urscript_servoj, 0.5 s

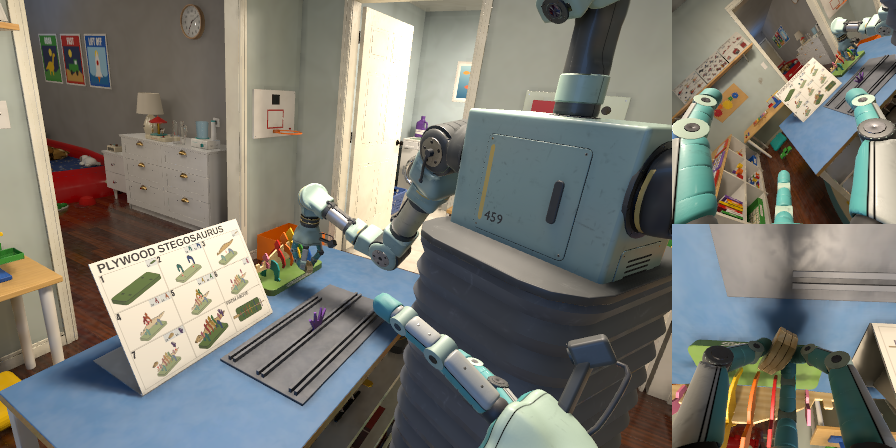R joints -10 28 69 93 69 -137 -10, 121 -685 106, 0 -14 -99, 100 -1 0, 14, tips 0 -24 147, 7 9 142, -4 9 143. L joints 71 69 -90 111 -15 46 142, 437 148 415, 12 -99 -7, -98 -11 -16, 142, tips 0 82 147, 71 -41 147, -71 -41 147. Torso joints 487. Base. Camera 650 356 652, -49 -81 -32, -86 50 7
servoj([-0.1693, 0.4954, 1.1970, 1.6155, 1.2025, -2.3863, -0.1798]) # right
rq_move(230) # right
set_thumb([0.000, -0.024, 0.147]) # right
set_index([0.007, 0.009, 0.142]) # right
set_middle([-0.004, 0.009, 0.143]) # right
servoj([1.2426, 1.2020, -1.5688, 1.9384, -0.2533, 0.8068, 2.4750]) # left
rq_move(0) # left
set_thumb([0.000, 0.082, 0.147]) # left
set_index([0.071, -0.041, 0.147]) # left
set_middle([-0.071, -0.041, 0.147]) # left
set_torso([0.487])
set_base([0.000, 0.000, 0.0000])

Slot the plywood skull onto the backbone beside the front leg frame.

servoj([-0.2050, 0.5809, 1.1371, 1.5634, 1.3030, -2.3181, -0.5536]) # right
rq_move(255) # right
set_thumb([0.000, 0.002, 0.133]) # right
set_index([-0.009, -0.005, 0.129]) # right
set_middle([0.008, -0.013, 0.129]) # right
set_base([0.000, 0.000, -0.0001])
